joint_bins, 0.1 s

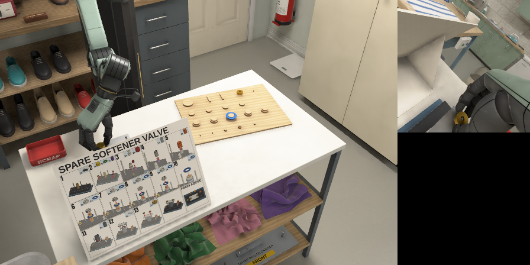R joints -34 35 88 -35 -103 53, 666 273 155, 0 0 -100, 84 -54 0, 22, tips 19 36 149, 31 76 150, 8 77 151, -13 48 79. Torso joints 631. Base. Camera 1536 792 1042, -73 -16 -66, -20 98 -1

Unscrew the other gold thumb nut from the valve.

134 122 138 146 139 99 12 129 134 127 128 125 128 128 125 127 128 128 126 128 128 128 128
